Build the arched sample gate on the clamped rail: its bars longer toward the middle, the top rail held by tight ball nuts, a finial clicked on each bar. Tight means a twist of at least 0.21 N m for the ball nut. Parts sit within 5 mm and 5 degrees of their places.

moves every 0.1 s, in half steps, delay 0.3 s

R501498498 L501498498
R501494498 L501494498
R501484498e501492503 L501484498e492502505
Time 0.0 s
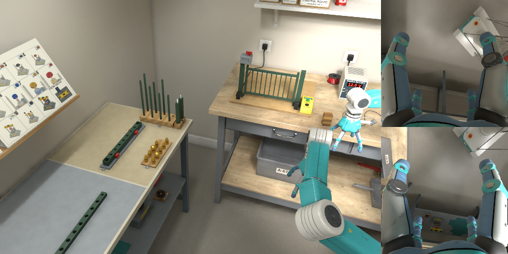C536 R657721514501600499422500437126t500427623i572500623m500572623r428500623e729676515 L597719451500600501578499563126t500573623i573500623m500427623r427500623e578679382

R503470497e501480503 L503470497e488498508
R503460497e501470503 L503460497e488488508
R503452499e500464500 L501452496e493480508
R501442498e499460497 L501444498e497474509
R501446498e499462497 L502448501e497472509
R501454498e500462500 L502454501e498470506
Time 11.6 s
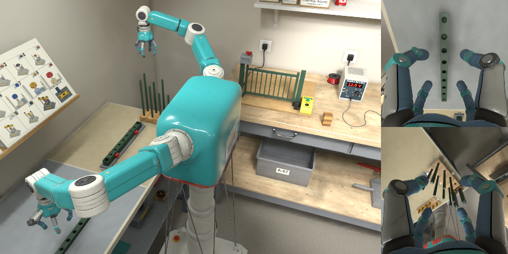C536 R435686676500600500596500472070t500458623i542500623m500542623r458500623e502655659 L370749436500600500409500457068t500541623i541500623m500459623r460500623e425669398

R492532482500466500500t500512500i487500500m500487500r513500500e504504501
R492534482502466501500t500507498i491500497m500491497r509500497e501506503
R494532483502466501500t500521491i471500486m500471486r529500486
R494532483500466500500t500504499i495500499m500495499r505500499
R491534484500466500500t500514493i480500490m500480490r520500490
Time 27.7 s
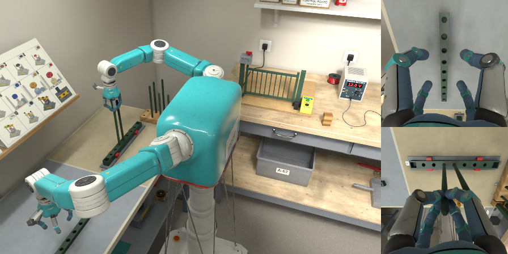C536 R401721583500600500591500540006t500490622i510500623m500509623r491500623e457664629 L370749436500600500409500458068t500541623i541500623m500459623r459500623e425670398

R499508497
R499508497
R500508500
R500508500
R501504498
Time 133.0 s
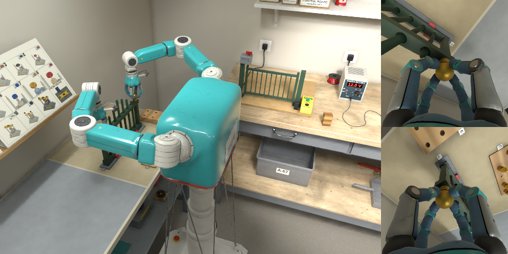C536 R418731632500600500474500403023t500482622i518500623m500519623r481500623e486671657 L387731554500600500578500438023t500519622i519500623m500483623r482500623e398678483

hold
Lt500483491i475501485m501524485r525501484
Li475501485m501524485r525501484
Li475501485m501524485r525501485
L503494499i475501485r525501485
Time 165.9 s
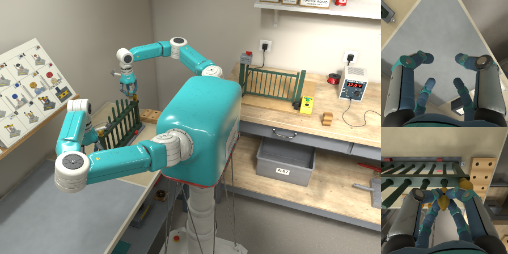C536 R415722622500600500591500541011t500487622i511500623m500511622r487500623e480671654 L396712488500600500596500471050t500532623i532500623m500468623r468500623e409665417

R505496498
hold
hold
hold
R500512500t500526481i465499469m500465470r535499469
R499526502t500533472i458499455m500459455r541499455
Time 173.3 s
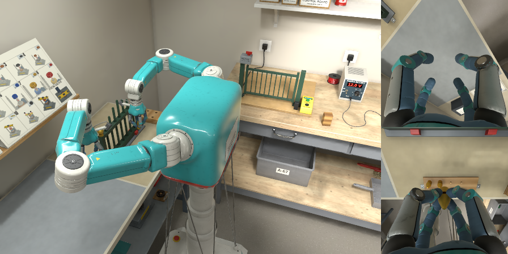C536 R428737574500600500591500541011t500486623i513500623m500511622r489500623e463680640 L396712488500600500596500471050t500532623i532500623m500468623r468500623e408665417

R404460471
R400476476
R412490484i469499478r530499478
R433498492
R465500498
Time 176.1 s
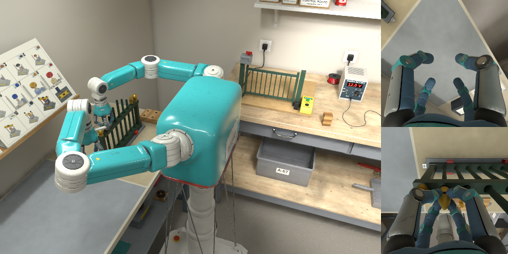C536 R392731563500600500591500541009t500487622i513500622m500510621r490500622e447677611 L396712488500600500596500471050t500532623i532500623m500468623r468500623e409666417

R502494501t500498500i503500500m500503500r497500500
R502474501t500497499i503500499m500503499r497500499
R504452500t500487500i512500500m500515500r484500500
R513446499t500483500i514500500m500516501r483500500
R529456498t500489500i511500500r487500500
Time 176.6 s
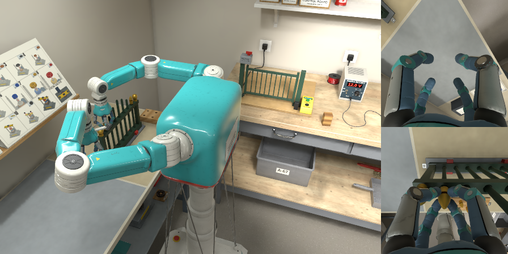C536 R393730563500600500591500541016t500483623i516500623m500513622r487500623e447677611 L396712488500600500596500471050t500532623i532500623m500468623r468500623e409666417

R555478497t500497500r494500500
R579500493i502500500
R589524497
R587544500
R578562503
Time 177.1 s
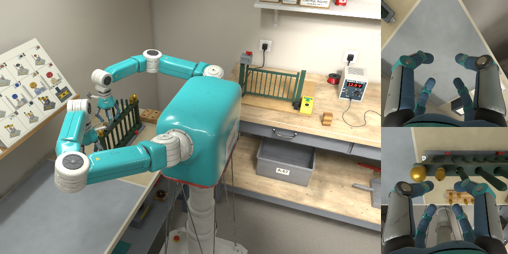C536 R403721563500600501591500541046t500469623i529500623m500529623r471500623e450671618 L396712488500600500596500471050t500532623i532500623m500468623r468500623e409665417

R568574506
R564580507
R561580508
R559582507
R559582509
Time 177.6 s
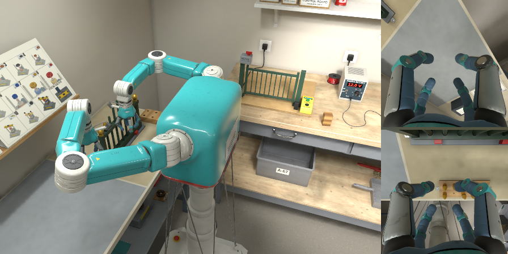C536 R422736564500600500591500541046t500470623i529500623m500529623r471500623e454677627 L396712488500600500596500471050t500532623i532500623m500468623r468500623e409666417

R559580509
R557578508
R540566506e512536509
R520550503
R509528499
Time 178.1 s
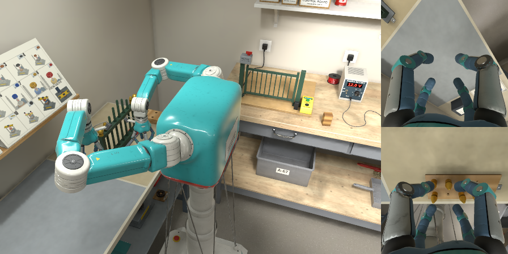C536 R438759566500600500591500541046t500470623i529500623m500529623r471500623e458691634 L396712488500600500596500471050t500532623i532500623m500468623r468500623e409665417

hold
hold
hold
R500508500t500504500i496500500m500495500r504500500
R499522502
R502532501t500504500i496500500m500495500
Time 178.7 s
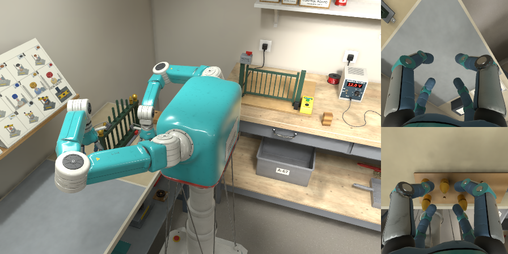C536 R442768567500600500591500541046t500470623i529500623m500529623r471500623e460697634 L396712488500600500596500471050t500532623i532500623m500468623r468500623e409666417

R502536501t500504500i496500500m500495500r504500500
R502530501t500504500i496500500m500495500
R500520500t500504500i496500500m500495500r504500500
R503510499t500504500i496500500m500495500r504500500
R503502499t500504500i496500500m500495500
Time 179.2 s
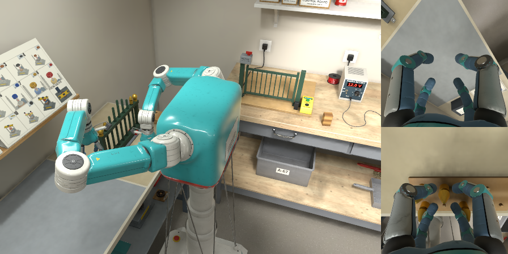C536 R442776567500600500591500541034t500475623i525500623m500523623r475500623e461701634 L396712488500600500596500471050t500532623i532500623m500468623r468500623e409666417

Rt500504501i496500501m500495500r504500501
Rt500504501i496500501m500495500r504500501
Rt500504500i495500500m500495500r504500500
Rt500506500i494500500m500495500r506500500
Rt500506500i494500500m500494500r506500500
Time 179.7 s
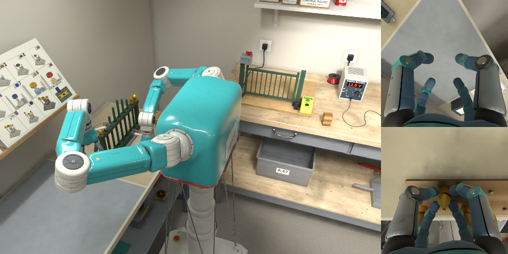C536 R442778567500600500591500541021t500481623i519500623m500516623r480500623e461703633 L396712488500600500596500471050t500532623i532500623m500468623r468500623e409666417

R500494500t500500499i494500500m500499500r505500500
R502474501t500501499i497500499m500497499r502500500
R502452501t500511494i486500492m500484491r513500493
R503434499t500520490i475500483m500474483r524500484
R499424502t500524485i469500476m500468475r531500476
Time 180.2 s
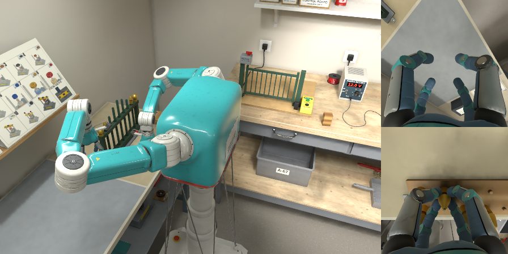C536 R442777567500600500591500541016t500485624i514500625m500514625r486500624e461703634 L396712488500600500596500471050t500532623i532500623m500468623r468500623e409666417

R495412519i470500477r530500477
R487402540t500522486m500469477
R484402556i471500478r529500479
R480408565
R479410569e543436539
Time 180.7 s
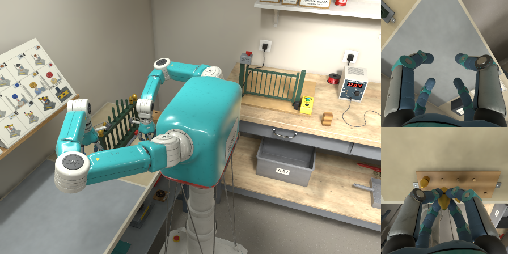C536 R441758570500600500591500541010t500487623i512500623m500511623r488500623e461692637 L396712488500600500596500471050t500532623i532500623m500468623r468500623e409666417

R476410570
R479410569
R477412568
R470416570
R457424569
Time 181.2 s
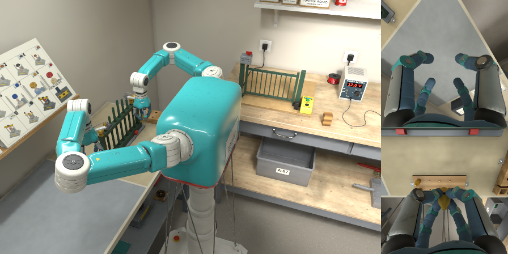C536 R435733588500600500591500541010t500487623i512500623m500511623r488500623e472675648 L396712488500600500596500471050t500532623i532500623m500468623r468500623e408666417

R437442566
R422458561
R426480545
R441494532
R468498516
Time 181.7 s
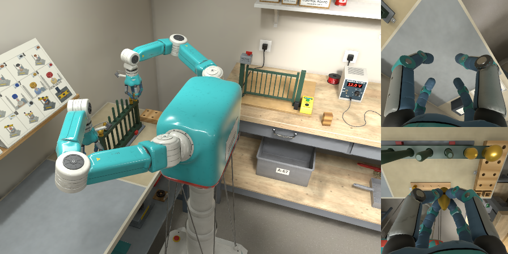C536 R422714607500600500591500541010t500487623i512500623m500511623r488500623e479666652 L396712488500600500596500471050t500532623i532500623m500468623r468500623e409666417

hold
hold
hold
R500512500t500526481i466500471m500465470r534500471
R500526500t500535467i457500449m500456447r543500449
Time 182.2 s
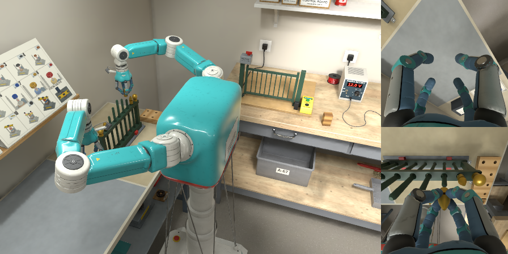C536 R411713612500600500591500541010t500487623i512500623m500511623r488500623e473667648 L396712488500600500596500471050t500532623i532500623m500468623r468500623e409666417

R502530501t500537463i456500442m500455441r544500443
R503528499t500537463m500455440r544500442
R503526499
R503526499
R502526501
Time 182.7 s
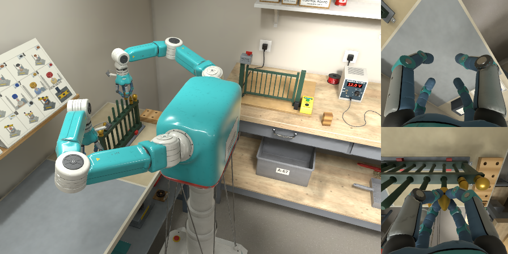C536 R411719613500600500591500541009t500488622i511500622m500511623r488500622e473669649 L396712488500600500596500471050t500532623i532500623m500468623r468500623e409666417

R502528501
R502522501
R501514503
R501508503
R502502501
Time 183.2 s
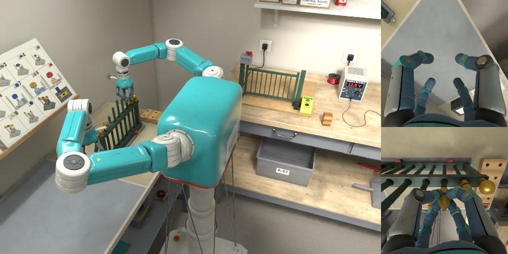C536 R411722612499600501591501541009t500488622i511500622m500511622r488500622e473671649 L397711487500600500596500471050t500532623i532500623m500468623r468500623e409666417

hold
R502500501
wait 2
Rt500522485i469500476m500468475r531500476
Rt500500501i499500500m500499500r501500500
R502498501t500499500i501500500m500501500r499500500
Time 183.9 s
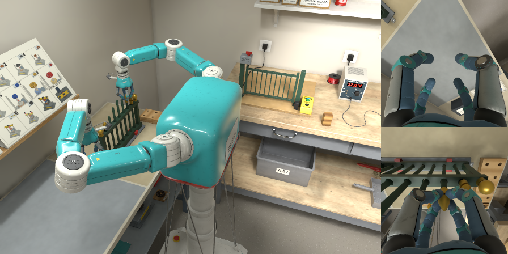C536 R411722612500600500591500541009t500488622i511500622m500511622r488500622e473671649 L396712488500600500596500471050t500532623i532500623m500468623r468500623e409666417

R502494501t500498500i502500500m500502500r498500500
R502474501t500497499i502500499m500503499r497500499
R503450497t500493499i508500499m500510499r493500499e503472497
R512444485t500484499i517500499m500519499r484500499e502466494
R523454472t500487500i516500500m500515500r484500500
R538480450t500493501i509500501m500509501r490500501
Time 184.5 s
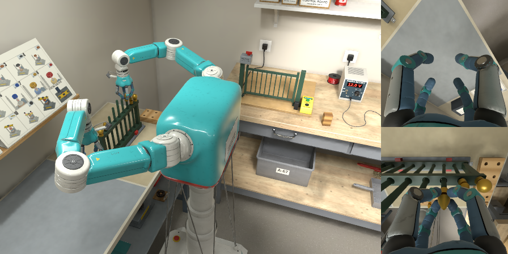C536 R411717613500600500591500541020t500482623i516500622m500516622r483500622e474668649 L396712488500600500596500471050t500532623i532500623m500468623r468500623e409666417

R552502430r497500501
R553524420
R549542420
R540560427
R531572433
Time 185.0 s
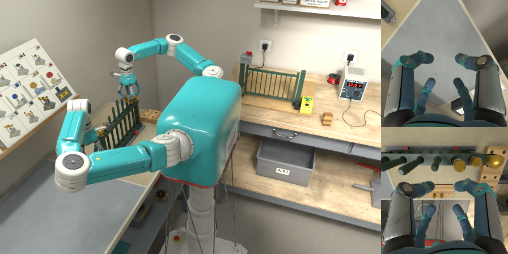C536 R421714598500600501591500541046t500470623i530500623m500530623r470500623e473665648 L396712488500600500596500471050t500532623i532500623m500468623r468500623e409666417

R526578435
R524580436
R523580438
R523582438
R523580438
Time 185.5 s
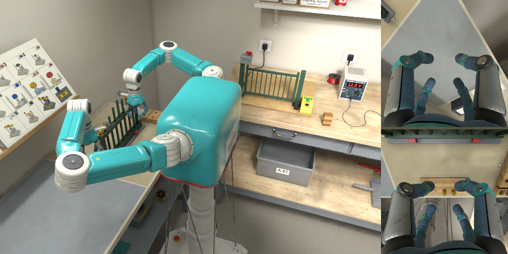C536 R429732581500600501591500541046t500470623i530500623m500530623r470500623e467672644 L396712488500600500596500471050t500532623i532500623m500468623r468500623e408666417

R523580438
R524580441
R521578444
R515568459
R511554476
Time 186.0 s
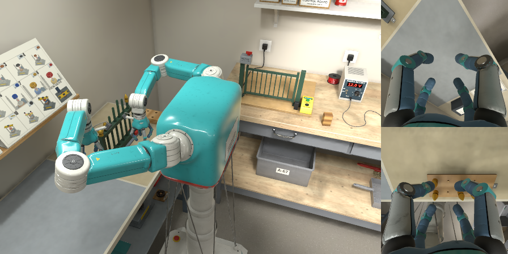C536 R436756563500600500591500541046t500470623i530500623m500530623r470500623e456689631 L396712488500600500596500471050t500532623i532500623m500468623r468500623e409666417

R505528491
hold
hold
hold
hold
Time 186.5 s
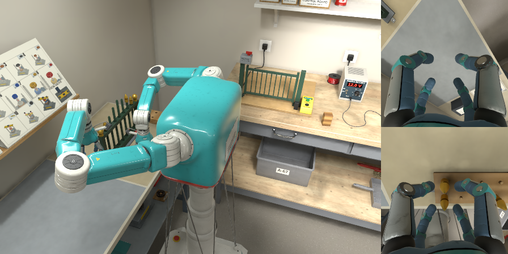C536 R438768557500600500591500541046t500470623i530500623m500530623r470500623e454697625 L396712488500600500596500471050t500532623i532500623m500468623r468500623e409666417

R502510501t500505500i496500500m500496500r504500500
R502522501i495500500m500495500e501508498
R501534498t500505500i495500500m500495500r504500500
R500536500t500505500i495500500m500495500r504500500
R502532501t500505500i495500500m500495500r504500500
R503522499t500505500i495500500m500495500r504500500
R503510499t500505500i495500500m500495500r504500500
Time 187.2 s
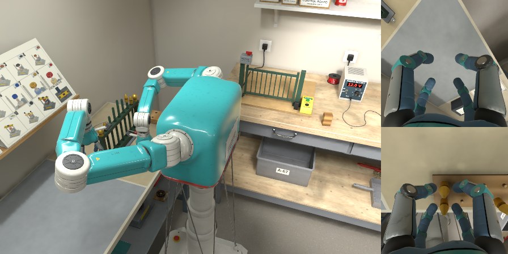C536 R438773557500600500591500541038t500475623i526500623m500526623r474500623e454699625 L396712488500600500596500471050t500532623i532500623m500468623r468500623e409666417

Rt500505500i495500500m500495500r504500500
Rt500505500i495500500m500495500r505500500
Rt500505500i495500500m500494500r505500500
Rt500505500i495500500m500494500r505500500
Ri494500500m500494500r505500500
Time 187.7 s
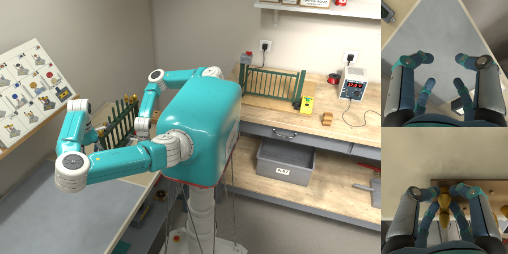C536 R438778557500600500591500541023t500483623i519500623m500519623r479500623e455703624 L396712488500600500596500471050t500532623i532500623m500468623r468500623e409666417

Rt500500499i499500499m500499499r505500500
R500494500i500500499r505500500
R500476500t500507497i491500496m500489495r506500497
R501454498t500516492i478500488m500478488r517500489
R503440499t500518490i474500484m500474485r521500485
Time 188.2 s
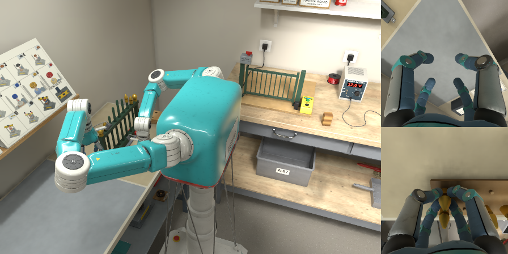C536 R438778557500600500591500541016t500486624i515500624m500516625r485500624e455703624 L396712488500600500596500471050t500532623i532500623m500468623r468500623e409666417

R501432498i476500485r520500487
R492416504t500516491r519500488
R480404508
R468402512
R458402514
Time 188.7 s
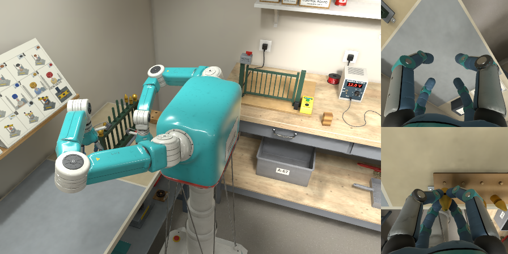C536 R438764557500600500591500541011t500489623i513500623m500513623r488500622e454693626 L396712488500600500596500471050t500532623i532500623m500468623r468500623e409666417

R455402517
R455404517
R453406519
R451406518
R445412522
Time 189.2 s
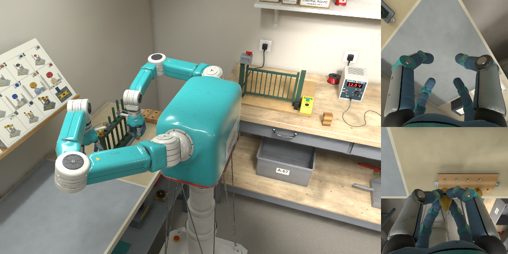C536 R427738561500600500591500541011t500489623i513500623m500513623r488500622e454677628 L396712488500600500596500471050t500532623i532500623m500468623r468500623e409666417

R435424527i476500485m501476485
R421444530m501476485
R415462533m501476486
R425480530m501476486
R444494524m502476486
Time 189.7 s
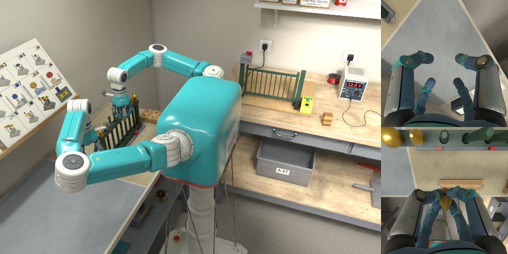C536 R413718567500600500591500541011t500489623i513500623m500513623r488500622e454668626 L396712488500600500596500471050t500532623i532500623m500468623r468500623e409666417

R472498513m502476485
R492498504m502476485
Rm502476485
Rm502476485
R503500499t501519489i472500481m502472481r523500484
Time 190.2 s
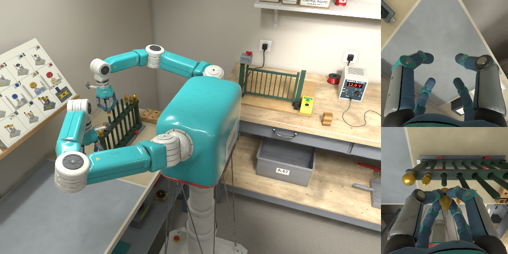C536 R396713573500600500591500541011t500489623i513500623m500513623r488500622e451667619 L396712488500600500596500471050t500532623i532500623m500468623r468500623e409666417

R501510498t501527479i462500466m501461466r534500470
R499522497t501529477i460500462m501459462r536500466
R499530497i460500461m501459461
R501530498t501528477m501459461r536500466
R503528499t501528477m502459461
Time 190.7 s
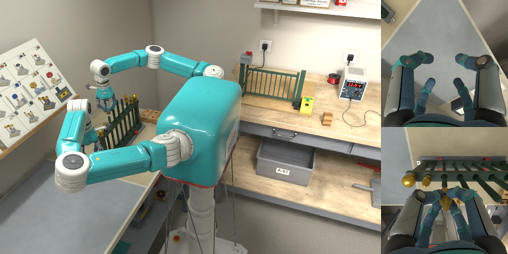C536 R396715573500600500591500541010t500490622i513500623m500513623r489500622e451667619 L396712488500600500596500471050t500532623i532500623m500468623r468500623e409666417

R503526499t501528477m502459461
R503524499t501528477m502459461
R502528501t501531473i457500454m501457454r539500459
R502522501t500534467i456500448m500455447r541500452
R499516502t500536462i455500441m500454440r542500445
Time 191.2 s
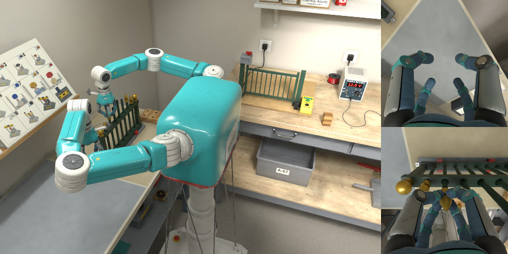C536 R396722573499600500591501541009t500490622i512500622m500513623r489500621e451671620 L397711488500600500596500471050t500532623i532500623m500468623r468500623e409666417

R499510502
R500504500t500536463
R503502499r542500446
hold
hold
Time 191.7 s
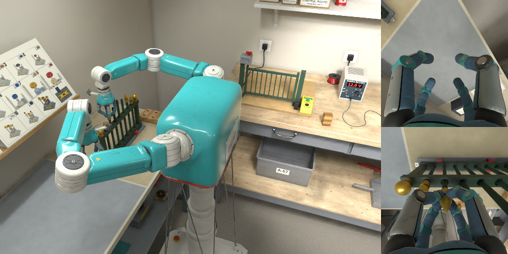C536 R396722573500600501591500541009t500490622i512500622m500513622r489500621e451671620 L396712488500600500596500471050t500532623i532500623m500468623r468500623e409666417

hold
R500500500t500522484i468500475m500467475r529500477
Rt500501500i499500500m500499500r501500500
R501498498t500499500i501500500m500501500r499500500
R503494499t500498500i502500500m500502500r498500500
R503472499t500497499i502500499m500502499r497500499
R504444500t500492500i507500500m500507500r492500500
R515432501t500482499i516500499m500516499r482500500
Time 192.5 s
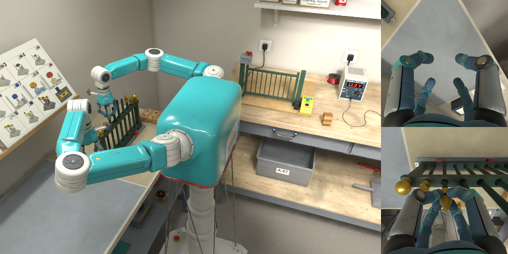C536 R396722573500600501591500541013t500488623i514500623m500515623r487500622e451671620 L396712488500600500596500471050t500532623i532500623m500468623r468500623e409666417

R526442503t500485501i515500500m500515500r485500501
R545482506t500491500i509500500m500509500r491500501
R563520508t500498501m500503501
R575552511
R579568512m500499500
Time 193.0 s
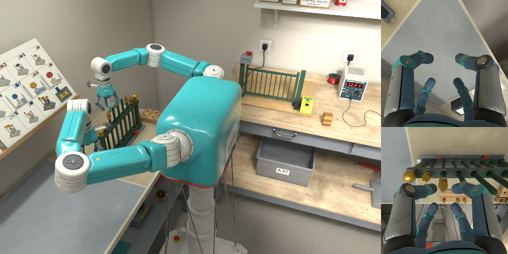C536 R398710573500600500591500541041t500472622i527500623m500527623r473500622e452665621 L396712488500600500596500471050t500532623i532500623m500468623r468500623e409666417

R579574510
R579574510
R579574510
R579574512
R581574511
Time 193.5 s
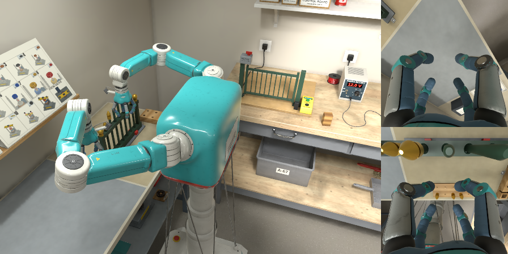C536 R419726576500600500591500541046t500470623i530500623m500530623r470500623e461673637 L396712488500600500596500471050t500532623i532500623m500468623r468500623e409666417

R581574511
R579574510e528536528
R579574512
R579572512
R575570511
